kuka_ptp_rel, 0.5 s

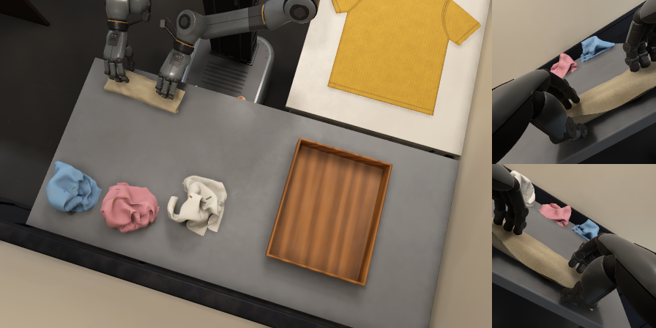R joints -38 9 -19 104 -13 -6 23, 381 -197 31, 37 18 -91, 93 0 38, 39, tips 16 19 124, 26 75 125, 6 74 124, -15 75 121. L joints 11 22 -83 84 -54 -61 116, 388 -56 30, 38 -17 -91, -92 1 -39, 39, tips 16 -19 124, 26 -75 125, 6 -74 125, -15 -75 121. Torso joints 820. Base. Camera 783 347 1165, -19 -6 -98, -30 95 0

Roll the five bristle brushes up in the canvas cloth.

R: PTP_REL {A1 1.36, A2 1.75, A3 -0.94, A4 1.43, A5 1.08, A6 -6.53, A7 1.68}
R: GRIP(38.4)
L: PTP_REL {A1 -0.16, A2 0.21, A3 1.44, A4 1.86, A5 5.59, A6 1.51, A7 -4.15}
